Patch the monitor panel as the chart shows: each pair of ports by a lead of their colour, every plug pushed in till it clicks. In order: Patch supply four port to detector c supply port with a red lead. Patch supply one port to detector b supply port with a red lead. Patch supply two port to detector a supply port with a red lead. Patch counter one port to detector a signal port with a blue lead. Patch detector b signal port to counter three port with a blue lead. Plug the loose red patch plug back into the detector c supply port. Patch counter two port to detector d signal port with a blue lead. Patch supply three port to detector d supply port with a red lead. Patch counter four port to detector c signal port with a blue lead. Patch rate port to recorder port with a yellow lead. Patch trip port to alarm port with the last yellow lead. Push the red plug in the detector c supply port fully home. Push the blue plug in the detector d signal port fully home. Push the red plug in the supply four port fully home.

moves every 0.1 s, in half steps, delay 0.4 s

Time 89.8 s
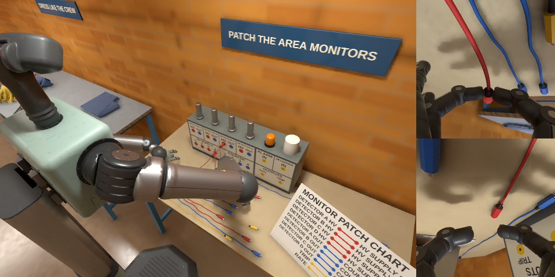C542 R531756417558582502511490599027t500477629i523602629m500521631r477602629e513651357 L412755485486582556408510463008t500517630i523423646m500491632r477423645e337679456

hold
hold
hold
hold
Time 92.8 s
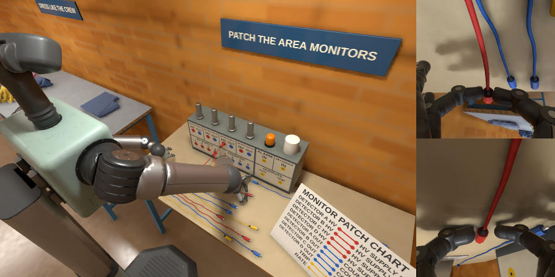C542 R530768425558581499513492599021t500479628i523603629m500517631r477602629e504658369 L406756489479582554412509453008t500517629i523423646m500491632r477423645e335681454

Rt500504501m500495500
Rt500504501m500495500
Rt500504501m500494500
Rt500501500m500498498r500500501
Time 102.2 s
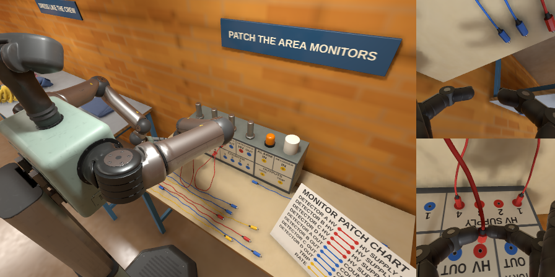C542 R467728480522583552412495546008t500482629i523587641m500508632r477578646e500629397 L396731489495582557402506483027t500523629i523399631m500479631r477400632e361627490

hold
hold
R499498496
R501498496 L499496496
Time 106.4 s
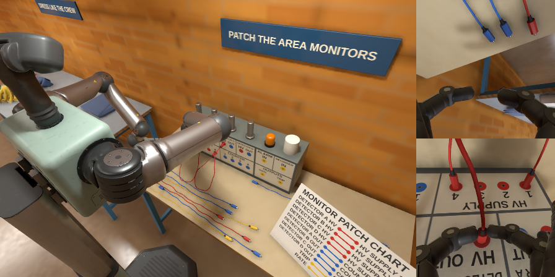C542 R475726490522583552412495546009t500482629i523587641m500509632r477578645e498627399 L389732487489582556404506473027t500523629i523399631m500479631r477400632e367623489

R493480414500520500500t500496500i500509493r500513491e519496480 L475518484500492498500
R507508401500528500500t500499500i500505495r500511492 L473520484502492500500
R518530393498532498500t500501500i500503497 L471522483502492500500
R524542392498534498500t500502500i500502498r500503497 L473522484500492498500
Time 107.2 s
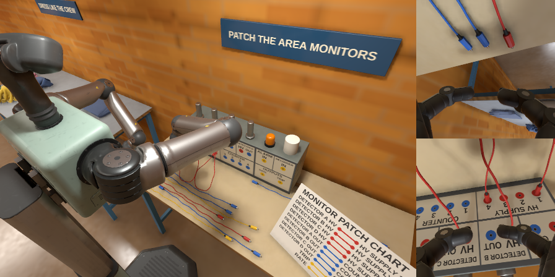C542 R473719460533583546424495564028t500476628i523599632m500521631r477601630e506625391 L379740481485582556407508463027t500523629i523399631m500479631r477400632e366631488

R524544392498536498500e471478544 L487526494500488498500
R524544392498536498500e468486540 L491524497500486500500
R526542394498536498500e480514516 L494522499500486500500e493520493
R526542392498536498500e485524507 L498520498500488500500
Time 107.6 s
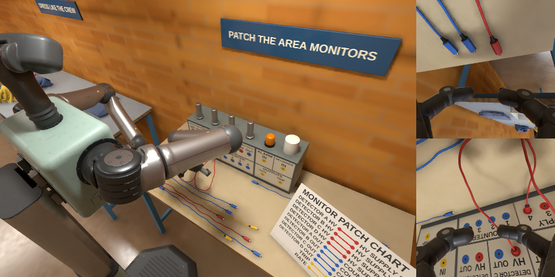C542 R478729437544582536443495582027t500477628i523599632m500521631r477602629e506631389 L374746479481581555411509455027t500523629i523399631m500479631r477400632e365636486

R526544392500536498500e490530500 L500520498500488500500
R525546408500540498500e496538489 L502518500500490500500
R521552425498544500500 L500516502500490500500
R516556455498546500500 L500512502500492500500
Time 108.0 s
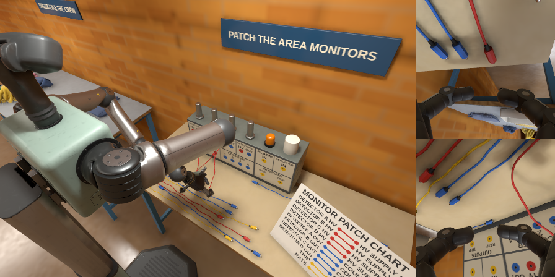C542 R484738414553582522467496594026t500477628i523599633m500521631r477602629e501630395 L372751479475582552416509446027t500523629i523399631m500479631r477400632e364640485

R512554486500544500500 L502510502500494498500
R506542501500536500500i500504496e494532487 L502508500500494498500
R503528504500524500500e496524489 L500506500
R502514502500512500500 L500502498500498500500
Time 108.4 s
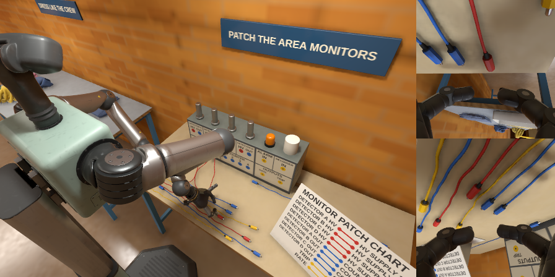C542 R490749395557582505497496600026t500477628i523599633m500521631r477602629e500638393 L372755480471582550420509440027t500523629i523399631m500479631r477400632e364643484

hold
Ri500504496 L500498498
hold
R500500498500502500500 L500500498
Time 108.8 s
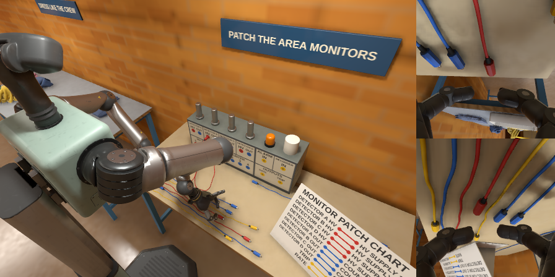C542 R491757395557582491520496598027t500477629i523598633m500521631r477602629e498645390 L372757480470582549423509437027t500523629i523399631m500479631r477400632e364644483

R500506498500508500500 L506510499
R498516500500514500500i500504496 L510524498500502500500
R498526502500518502500 L510530498e502528486
R498532500500518502500 L508530497502502500500e491532485
R500530500 L504528497e487530486
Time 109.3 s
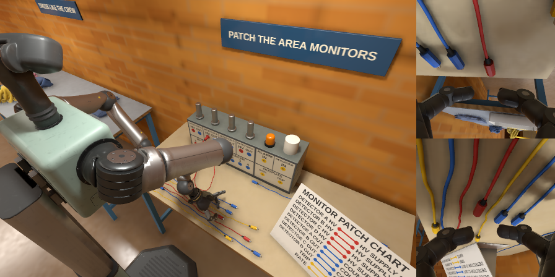C542 R491758395557582491521496598027t500477629i523598633m500521631r477602629e498646389 L373757480470582549423509437027t500523629i523399631m500479631r477400632e364644483

R498524500i500504496 L500522498500502500500e488522490
R500520500 L500518498e488518492
R498516498e496516490 L498514498e489514494
R499512496498500500500i500503497 L500508498
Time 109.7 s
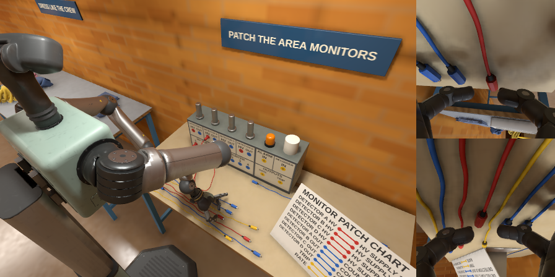C542 R491763396555582484533497594027t500477629i523598633m500521631r477602629e496650389 L375764480470581550422509438027t500523629i523399631m500479631r477400632e364650480

Ri500503497 Li500496496
Ri500503497 Lm500500501
Rt500500501i500503497 Li500495495
Ri500503497 Li500495495
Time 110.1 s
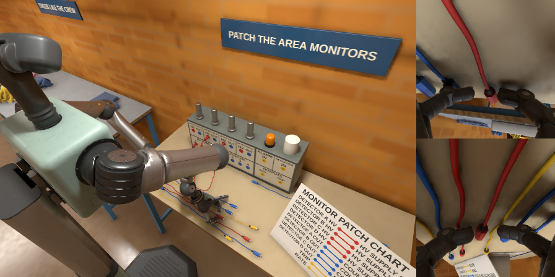C542 R491767396555582485534495594027t500477629i523600631m500521631r477602629e495652388 L375767480471581550422510439026t500523629i523399631m500479630r477400632e361654479

Ri500503497 L498506500i500495494
Ri500503496 Li500497497m500500502
Ri500502498 Lt500499500i500500499
Rt500502500i500499500m500498499 Lt500498500r500497497
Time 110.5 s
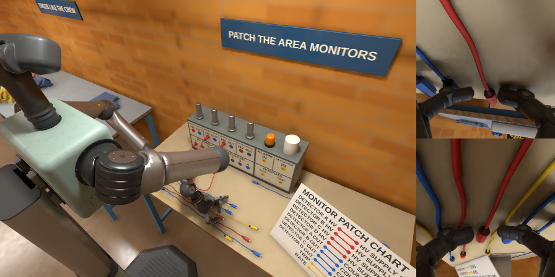C542 R491768395555582485535494594026t500477628i523603629m500521631r477602629e495653387 L375767480471581550422510439027t500523629i523399630m500479630r477400632e361654479

R498506500t500505500i500499501m500495499 Lt500495500m500504500
R498508500m500495500 Li500498498
R500508500496500501500m500495500 L496508501t500496500m500504500
Rm500495500 Lt500497500m500504500
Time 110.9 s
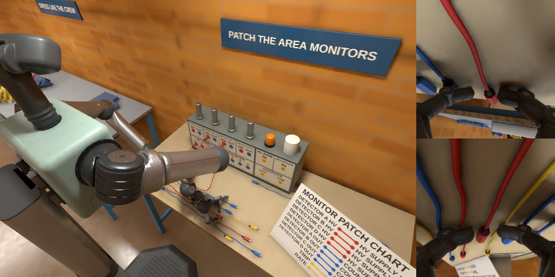C542 R491768395555582484535495594026t500477629i523604628m500521631r477602629e495653387 L375767480472581551422511439027t500523629i523398629m500479630r477400632e361654479

R500508500t500504500m500500499 Lt500497500m500503501
Rm500500499 Lt500497500m500503501
Rt500504500i500499501 Lt500497500m500503501
Rt500504500 Lt500497500m500503501
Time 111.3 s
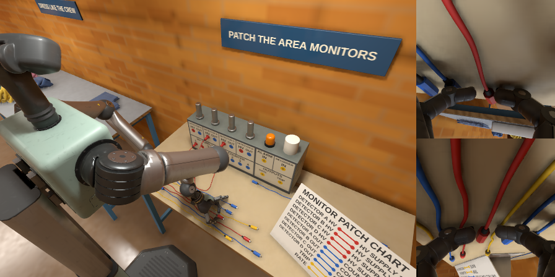C542 R491768395555582484535495594022t500479629i523604628m500519631r477602629e495653387 L375767480472581551422511439019t500519629i523400632m500482630r477401632e361654479

Rm500500501 Lm500503501
Rt500504500i500498502 Lt500497501m500504501
Lt500500501m500501499
Lt500498499i500501500m500505497r500498498
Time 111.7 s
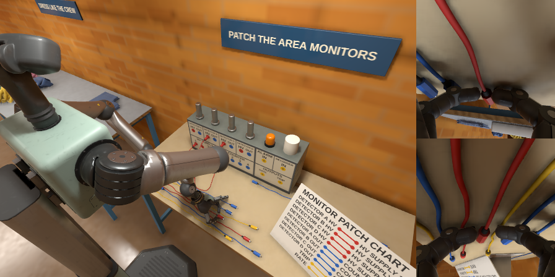C542 R491768395555582484535495594021t500481629i523605627m500519630r477602629e495653387 L375768480471581550421510439012t500516628i523399631m500487629r477401632e361654479

Rt500503500 Lt500495498i500504503m500508495r500502502
Rt500503500 Li500507506m500508496r500505504
Li500509507r500506505
Rt500503500 Li500509507r500506504
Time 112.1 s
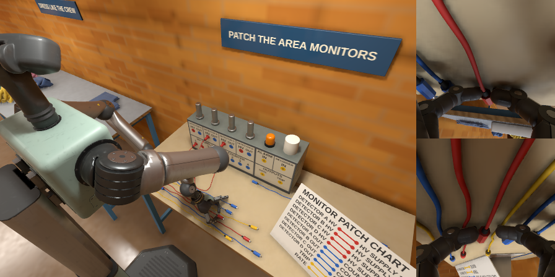C542 R491768395555582484535495594019t500483629i523605627m500519631r477602629e495653387 L375768480471582550421510439009t500515628i523399630m500488631r477401632e361654479

Rt500503500 Lt500495498r500505503
Rt500501500 Li500506505m500507497r500503502
Rt500500499i500497503m500497499r500499501
Rt500502498i500494505m500493497r500495504
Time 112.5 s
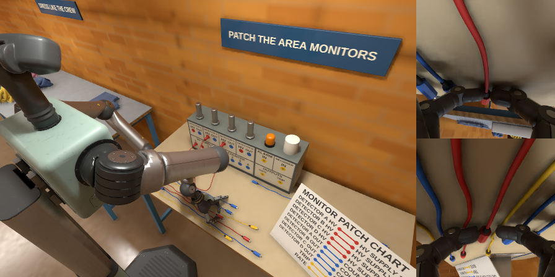C542 R491768395555582484535495594018t500484629i523605627m500519631r477602629e495653387 L375768480472582550421510439006t500514628i523401632m500491629r477405636e361654479

Rt500504497i500492507m500491496r500494505 Li500509507r500497498
Rt500503498i500494505m500493497
Rt500499500i500496503m500501500r500501500
Rt500494501i500497502m500506502r500504496
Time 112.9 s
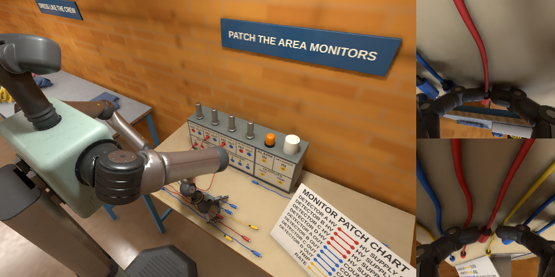C542 R491768395555582484535495594018t500484629i523605627m500519630r477602629e495653387 L375768480472582550421510439006t500514628i523401632m500491629r477414642e361654479

Rt500493502i500498502m500508503r500505496
Rt500492502i500500501r500504496
Rt500492502i500497503m500506502r500504496
Rt500492503i500496504
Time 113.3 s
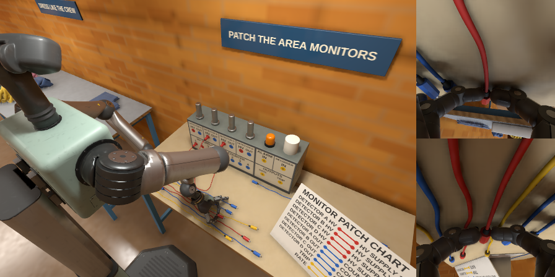C542 R491768396555582485535494594011t500485627i523605627m500513628r477598633e495653387 L375768480472582551421511439006t500514628i523401633m500491630r477413642e361654479

Rt500492503i500498502m500506503
Ri500498502m500505502r500502498
Rt500494503m500504502
Rm500504502
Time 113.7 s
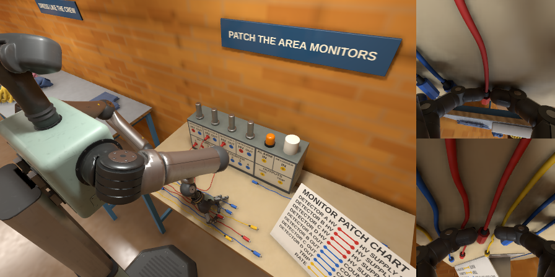C542 R491768396555582484535495594020t500480627i523606626m500518629r477600631e495653387 L375768480472582550421511439006t500514628i523401633m500491630r477413642e361654479

Rr500502498
R499500496496498501500t500495504m500504502
R499486496496494501500i500497502
R499472496496492501500m500501501r500505495
